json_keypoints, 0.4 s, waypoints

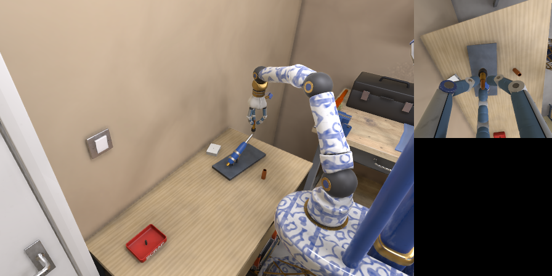R 514 -285 229, 0 0 -100, -67 75 0, 16, tips 0 -16 147, 14 8 146, -14 8 146. Base. Camera 67 807 977, 45 -66 -60, -82 -57 1
{"arm": {"points": [514.9, -284.9, 349.2, 526.4, -298.3, 229.2, 502.5, -271.6, 229.2], "thumb": [0.0, -15.7, 146.5], "index": [13.7, 8.1, 146.3], "middle": [-14.0, 8.2, 146.4]}, "base": [0.0, 0.0, 0.000]}

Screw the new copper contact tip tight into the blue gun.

{"arm": {"points": [514.9, -284.7, 348.6, 523.7, -295.3, 228.6, 505.1, -274.5, 228.6], "thumb": [0.0, -10.6, 146.5], "index": [9.7, 6.1, 146.3], "middle": [-10.0, 6.2, 146.4]}, "base": [-0.1, 0.0, 0.000]}
